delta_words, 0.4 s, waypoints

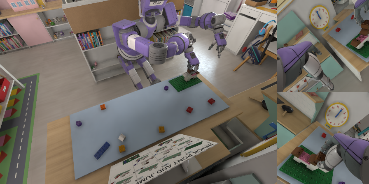R 346 629 711, 0 100 1, 46 1 -89, 26, tips 15 25 124, 23 66 125, 5 65 126, -10 43 56. L 551 592 856, 0 100 0, -26 0 97, 71, tips 15 12 123, 15 -104 124, 6 -44 74, -10 -41 66. Base. Camera 753, -4 77 64, 100 5 0

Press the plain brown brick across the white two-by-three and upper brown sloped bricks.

R left 2 down 4 away 1 tipnear 1 cw 1 close 15t503530489i498486496m500484493r500500500 L right 0 open 1t500500500i500498500m500500500r500500500 B500500500
